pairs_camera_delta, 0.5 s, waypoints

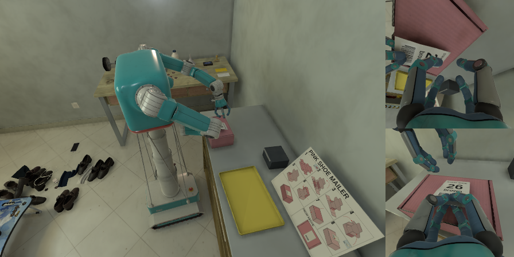R 135 -20 1344, 85 -13 51, 15 99 0, 0, tips 0 -7 123, 8 0 122, 0 6 123, -7 0 122. L 214 -94 1365, 29 84 46, 3 -49 87, 39, tips 0 26 123, 27 0 123, 0 -26 123, -27 0 123. Base. Camera 1842, -6 -74 -67

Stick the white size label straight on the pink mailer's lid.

R: position x=+0 y=+0 z=+0 grip=+1 thumb thumb_x=+0 thumb_y=+6 thumb_z=-4 index index_x=-11 index_y=+2 index_z=-7 middle middle_x=-1 middle_y=-11 middle_z=-6 ring ring_x=+13 ring_y=+2 ring_z=-8 | L: position x=+13 y=+67 z=-23 rotation rx=+0.0 ry=+0.0 rz=+0.0 grip=+1 thumb thumb_x=+0 thumb_y=+0 thumb_z=+0 index index_x=+0 index_y=+0 index_z=+0 middle middle_x=+0 middle_y=+0 middle_z=+0 ring ring_x=+0 ring_y=+0 ring_z=+0 | base forward=+0 left=+0 turn_left=+0.0
